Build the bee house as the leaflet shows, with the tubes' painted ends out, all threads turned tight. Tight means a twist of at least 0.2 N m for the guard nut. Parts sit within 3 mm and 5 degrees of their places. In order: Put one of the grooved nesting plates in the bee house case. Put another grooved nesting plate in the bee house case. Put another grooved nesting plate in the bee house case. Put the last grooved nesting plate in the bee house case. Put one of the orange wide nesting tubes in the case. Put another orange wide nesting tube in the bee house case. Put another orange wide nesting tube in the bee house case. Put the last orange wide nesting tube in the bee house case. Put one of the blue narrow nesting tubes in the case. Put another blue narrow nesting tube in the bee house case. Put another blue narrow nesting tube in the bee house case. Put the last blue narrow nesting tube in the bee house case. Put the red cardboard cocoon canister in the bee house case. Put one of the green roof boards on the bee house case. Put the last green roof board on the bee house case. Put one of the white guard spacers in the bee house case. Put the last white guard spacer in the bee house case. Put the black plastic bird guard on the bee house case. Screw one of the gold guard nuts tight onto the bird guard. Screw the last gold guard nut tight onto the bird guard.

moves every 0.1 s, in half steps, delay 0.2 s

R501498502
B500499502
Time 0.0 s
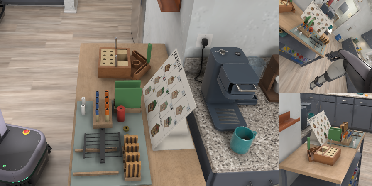C541 R358682467500600500598500481081t513490603i518589604m503590605r489590602e342621540

B500497506
B500495512
B500492519
R499500502 B499489526
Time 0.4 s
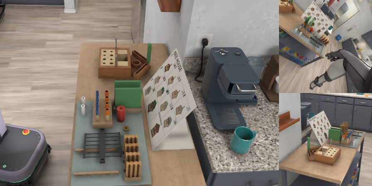C541 R360682467500600500598500482081t513490603i518589604m503590605r489590602e343621540

B499486532
B499484538
B500482544
B500479551
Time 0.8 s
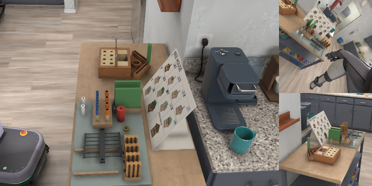C541 R367682467500600500599500490081t513490603i518589604m503590605r489590602e344621539

B501474557
B500472561
B499472564
B499472569
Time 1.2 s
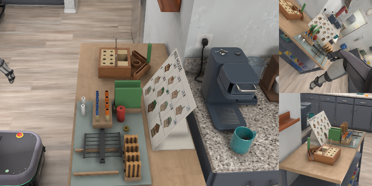C541 R384682472500600499600500505081t513490603i518589604m503590605r489590602e348620535

B500470573
B501469576
B501467579
B501466583
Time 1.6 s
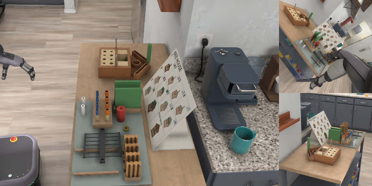C541 R404682478500600500596500527081t513490603i518589604m503590605r489590602e356620532

B501464586
B501463587
B500463588
B500463589
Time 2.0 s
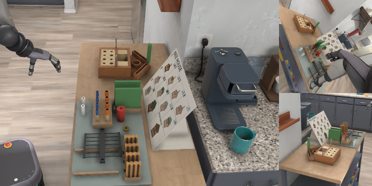C541 R422682488500600500588500547081t513490603i518589604m503590605r489590602e363620531

B501462590
B501462589
B500460591
B500462589
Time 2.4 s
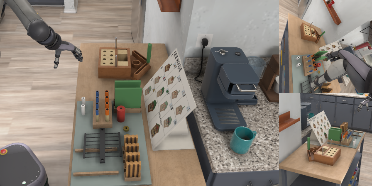C541 R442683504500600501574500568081t513490603i518589604m503590605r489590602e371620534

B500464587
B500466584
B501466581
B501467579
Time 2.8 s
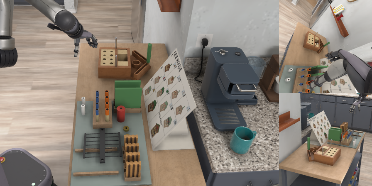C541 R453682528500600500554500584081t513490603i518589604m503590605r489590602e376620539

B500468576
B500470572
B500471567
B500473563
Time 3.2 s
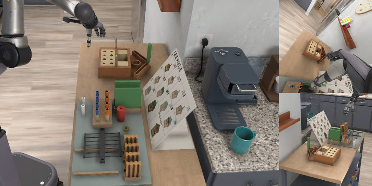C541 R461682552500600500531500595081t513490603i518589604m503590605r489590602e383620544

B500475558
B500478553
B499480548
B499483542
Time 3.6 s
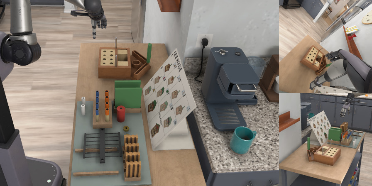C541 R462682567500600500516500599081t513490603i518589604m503590605r489590602e386620547

B499486535
B500488529
B500489524
B500492518
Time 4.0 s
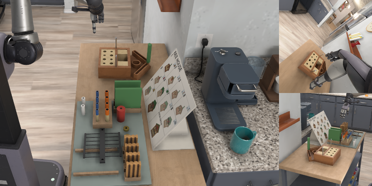C541 R460682578500600500504500600081t513490603i518589604m503590605r489590602e391621552

B500495511
hold
hold
hold
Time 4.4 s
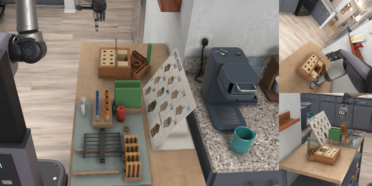C541 R461682583500600500500500600081t513490603i518589604m503590605r489590602e392621553

hold
hold
R502498501501500498500
R510496503504502495500
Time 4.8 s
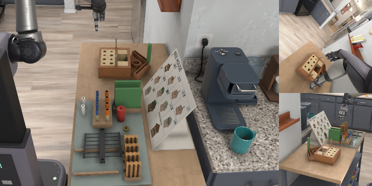C541 R461682583500600500500500600081t513490603i518589604m503590605r489590602e392621553

R523496507509504490500
R541494508513508483500
R558492509517512478500e519502506
R575490508519518470500e522502509
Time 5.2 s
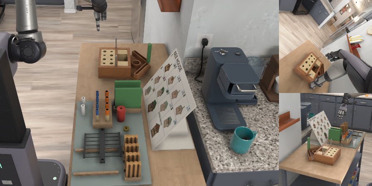C541 R464682583503600503502497600081t513490603i518589604m503590605r489590602e393621553

R589488502521522465500e529504509
R607484492521528458500e534502506
R621480478519536456500e538504505
R633478458516544453500
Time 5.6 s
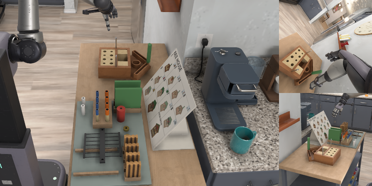C541 R481680585525596514512482598081t513490603i518589604m503590605r489590602e399621554

R643480434510554451500
R644482407502562451500
R641488377495570453500e555512506
R631494349489578459500e558514503
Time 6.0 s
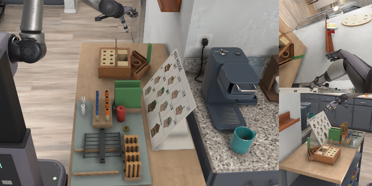C541 R506676575554584509533469589081t513490603i518589604m503590605r490590602e407622555

R611504322484586468500e561516499
R585514300479590479500e560520503
R554524291475592493500e559522505
R522532287474592505500e558526507
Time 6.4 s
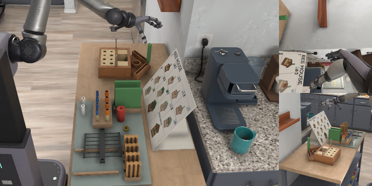C541 R527676545566571473565465568081t513490603i518589604m503590605r490590602e417624555

R491544293478590517500e558530507
R464554308484586526500
R440564330491582537500e558534503
R424572356501574544500e558534501
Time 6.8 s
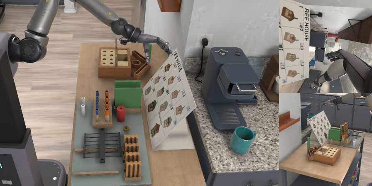C541 R529682512541568439591476534081t513490603i518589604m503590605r490590602e425627555

R415578387513564548500e557536498
R416580419525550549500e556538496
R424578448534538546500e553538491
R437572475542526540500e551538490
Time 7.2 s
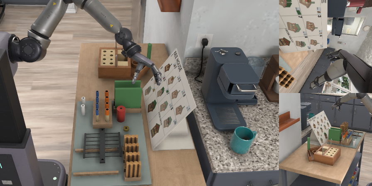C541 R515695488494573432600501492081t513490603i518589604m503590605r490590602e434633554

R451564496549516531500e548538487
R468554509551506524500e544538486
R485544521552496514500e543536483
R503532526551488503500e539534482
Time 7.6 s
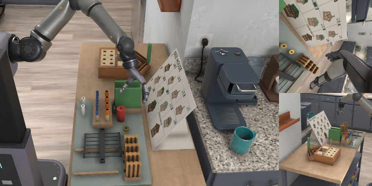C541 R504708484466583456594528481081t513490603i518589604m503590605r489590602e443639553

R515520527548482493500e536534484
R524510526544476486500e532532483
R530500524537474480500e528530483
R534492520532472476500e526528483
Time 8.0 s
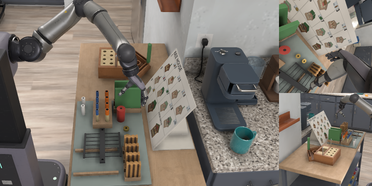C541 R505715489468593482594533500081t513490603i518589604m503590605r490590602e451646549

R533486516526472474500e522524483
R531482514521474473500e519522485
R528482510516476474500e517520486
R524482509513480477500e514518489
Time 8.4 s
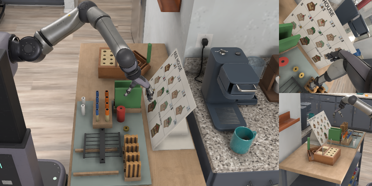C541 R511713492482598493596519519081t513490603i518589604m503590605r490590602e454650547

R519482506508482479500e511514491
R515486505505486483500e509510492
R510488503503490489500e506508495
hold
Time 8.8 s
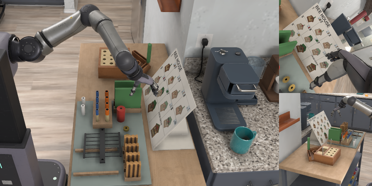C541 R516710494497600499595503533081t513490603i518589604m503590605r490590602e457653545

R499496502
hold
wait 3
R495496503
hold
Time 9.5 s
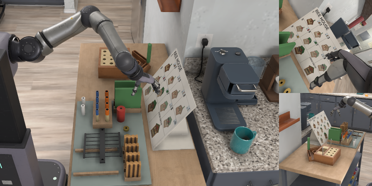C541 R517710494499600500594501535081t513490603i518589604m503590605r490590602e457654545

hold
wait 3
Ri499500500m500490501r500495501
Ri497500500m500463490r500472499
Ri496500500m501450470r501448478
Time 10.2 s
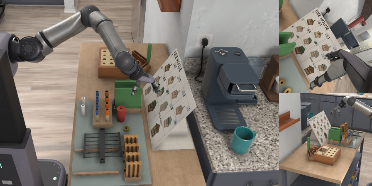C541 R517709494499600500594501535081t513490603i518589604m503588605r490589602e457653545

Ri496500500m502461461r502452460
Rm502481469r501472457
Rr500493472
Rm500498494r501499489
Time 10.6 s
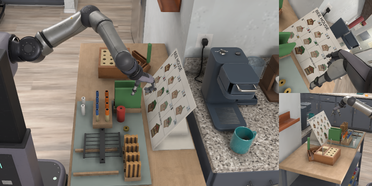C541 R517709494499600500594501535062t513490603i514589604m505539574r491536575e457653545

Rm500500496r501500496
R497502497t500507501i500495501
R491512487501502498500t500510501r500500499
R486526469501506498500t500508501i500495501
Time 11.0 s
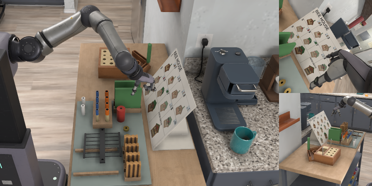C541 R517709494499600500594501535060t513490603i513588604m505537563r492534556e457653545

R478542449501512498500t500504500i500499499
R470554433500516500500i500501499
R465566421500518500500t500501500i500502499
R465570414500518500500i500503498
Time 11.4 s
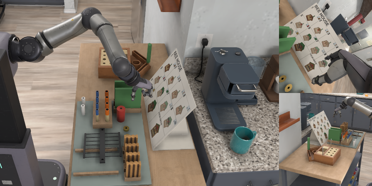C541 R514715488500600500595500530046t513499604i513578607m505537563r492534556e458655543

R464574412500520500500i500503498
R466574417498520499500t500503501i500505499e531574453
R469574430498518499500t500515501i500494501m500500498r500500498
R478568449498516499500t499500500i500503498m500499500r500500499
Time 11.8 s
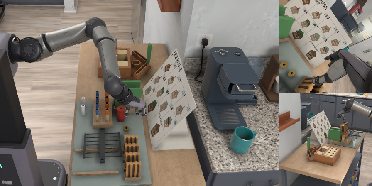C541 R509727473500600501598500520045t513499604i513577607m505537563r492534556e463661534

R486556471500512500500t500497499i500502498m500499500r500500501
R493540488500508500500t500492499i500505498m500500501r500500501
Ri499504498
R498508501i500504498
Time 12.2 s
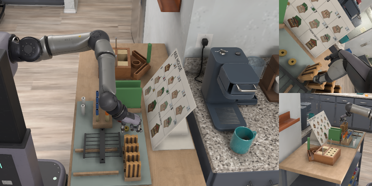C541 R505739465500600501599500511042t513502605i513576607m505536562r492534555e467672528

Ri500504498
Rt500513501i500495501m500500499r500500499
Rt501529498i501479500m500500497r500500497
Rt502540493i502465496
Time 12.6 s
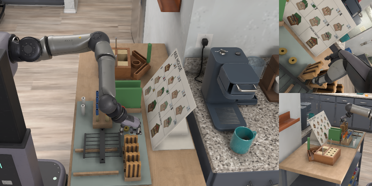C541 R505741464500600500600500510044t513500605i513577607m505537562r492534556e467673527

Rt500489499i500513497m500500501r500500501
Rt499489502i499510499
Rt499484502i499513499
Rt500490499i500506498
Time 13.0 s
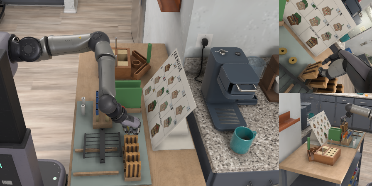C541 R505741464500600500600500510016t513521604i513562607m505536561r492534554e467673527

Rt500487499i500511499
hold
hold
R498510501498502499500
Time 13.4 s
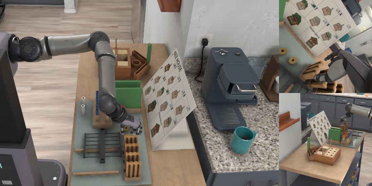C541 R505741464500600500600500510042t513502605i513578606m505537562r492534555e467673527

R496524501t500505500i500497500
R496534501
R498534501i500496500
R498524501t500504500i500497500
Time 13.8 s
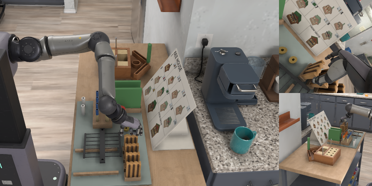C541 R505743464500600500600500509043t513502604i513578606m505537562r492534555e467673527

Rt500504500i500497500
Ri500497500
Rt500504500i500497500
Rt500499500i500501500
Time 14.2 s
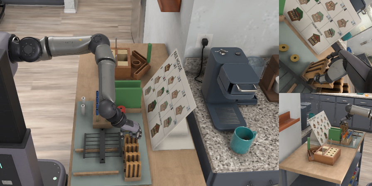C541 R505747464500600500600500509035t512507604i513574606m505537562r492534555e467675526

R499496502t500506500i500494500m500500499r500500499
R499484502t501512499i501487499m500500497r500500497
R499472502t501517499i501483499
R498462501m500500497
R498462501t501519498i501482498m500500497r500500498
R498472501r500500498
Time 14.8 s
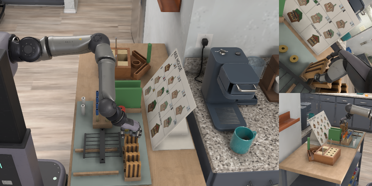C541 R505745464500600500600500509033t513508605i513572605m505537560r492534553e467674526

Rm500500497r500500498
Rr500500498
hold
Rm500500498r500501498
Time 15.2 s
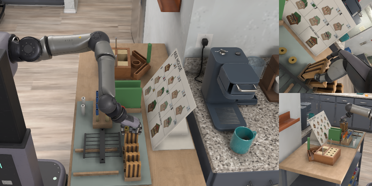C541 R505741464500600500600500509033t513508605i512571605m505537556r492534551e467673527

R498496501
R498480501
R498458501m500501498r500501498
R498424501
R497396503
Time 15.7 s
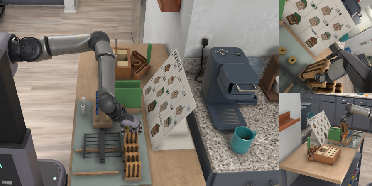C541 R505739464500600500600500509033t512508605i512571605m505537554r492535549e467673528

R496376507e497496524
R497368516e498508527
R499378539500502500500e495506544
R498394568
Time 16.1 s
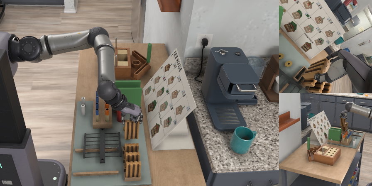C541 R505722464500600499600500509034t512508605i512571605m505538553r492536547e466670531

R499428602
R498460625
R499486635
R499498637
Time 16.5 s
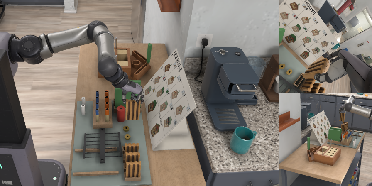C541 R505704479501600499600499508034t512508605i512571605m505538553r492536547e462666546

R499502637
R499504637
R496504639
R494504638500502500500
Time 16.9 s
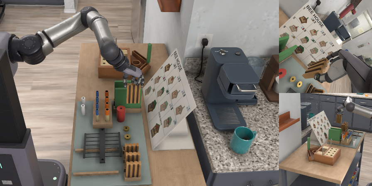C541 R505705500501600499600499508034t512508605i512571605m505538553r492536547e454662561

R492504638
R492504638e411524574
R490504637e412530565
R487504636e413532555
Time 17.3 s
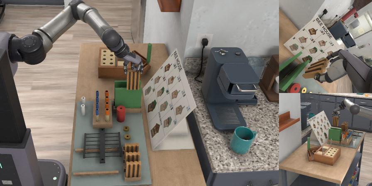C541 R505706524501600499600499507034t512508605i512571605m505538553r492536547e438663577

R485504635e413530547
R483502635e415532539
R481504634e417530532
R478504635e422530525
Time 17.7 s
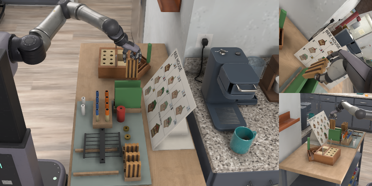C541 R503707548501600499600499507034t512508605i512571605m505538553r492536547e423668588

R475504634e425530519
R475504634502500501500e435530514
R473502634t500518497i502482498r500501500e443530510
R473504632e452528507
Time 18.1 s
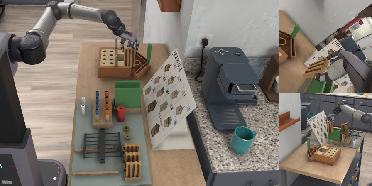C541 R499708574501600499600499507034t512508605i512571605m505538553r492536547e406675593

R471502631500502500500e459526504
R471506631e468528503
R473522626e479530502
R475544613e485538502
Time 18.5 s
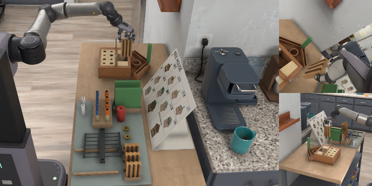C541 R495709598500600499600500506033t512509604i513571605m505538553r492536547e398680594

R482574582e487544500
R488594548e488550498
R494588519e490546497
R497564503e497536497
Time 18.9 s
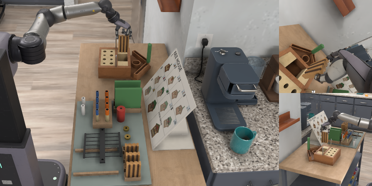C541 R491720614500600499600500506033t511509604i513571605m505538553r492536547e396687594

R499536498e499522498
Re498508499
hold
Rt502518498
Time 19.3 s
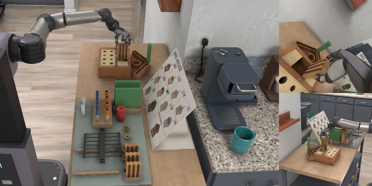C541 R491729615500600499600500506033t511509604i513571605m505538553r492536547e395692594

hold
hold
hold
hold
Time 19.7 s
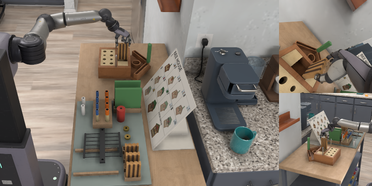C541 R491729615500600499600500506034t512508604i513571605m505538553r492536547e395692594

hold
R497498495
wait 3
R499498498500502500500
R497498495501504498500
